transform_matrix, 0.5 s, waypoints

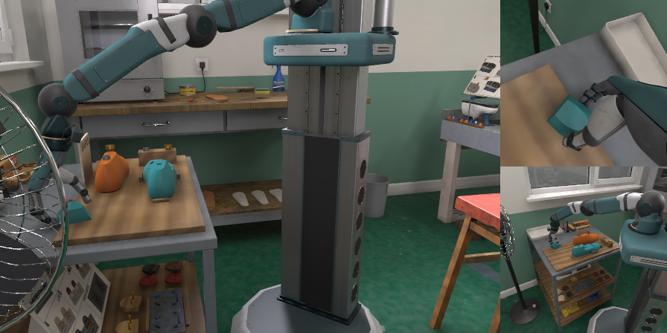R 659 -285 35, -39 21 -90, 80 -42 -44, 67, tips 15 5 125, 24 88 126, 7 88 125. Base. Camera 1130 513 369, -80 -53 -28, -55 84 -1
matrix: 0.467 0.796 -0.386 0.659 0.884 -0.419 0.207 -0.285 0.004 -0.438 -0.899 0.035; gripper: 0.067; thumb: 0.015 0.005 0.125; index: 0.024 0.088 0.126; middle: 0.007 0.088 0.125
base: 0.000 0.000 0.000

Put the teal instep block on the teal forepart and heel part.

matrix: 0.468 0.795 -0.386 0.659 0.884 -0.419 0.208 -0.285 0.004 -0.438 -0.899 0.033; gripper: 0.060; thumb: 0.015 0.009 0.125; index: 0.024 0.084 0.126; middle: 0.007 0.083 0.125
